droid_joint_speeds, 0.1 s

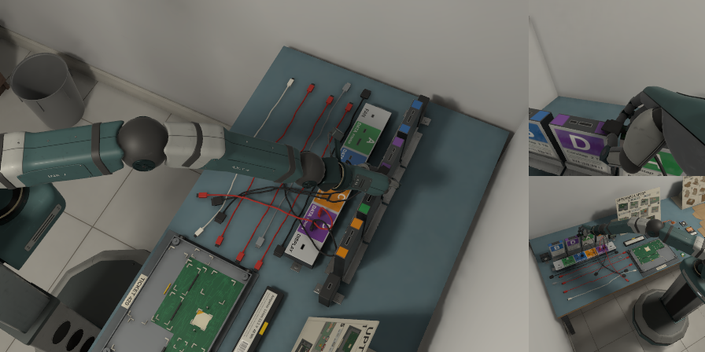R joints 54 79 49 -1 55, 571 -649 143, 65 -6 -76, -9 -100 1, 10, tips 19 29 107, 18 63 107, 6 44 67. Torso joints 769. Base. Camera -74 -805 1431, 35 28 -89, 50 -87 -7

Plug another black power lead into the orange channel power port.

[0.00, 0.01, -0.01, 0.01, 0.00, 0.93, 0.000, 0.000, 0.000, 0.000, 0.000, 0.000, 0.000, -0.001, 0.013, 0.000, 0.000, 0.000, 0.00]
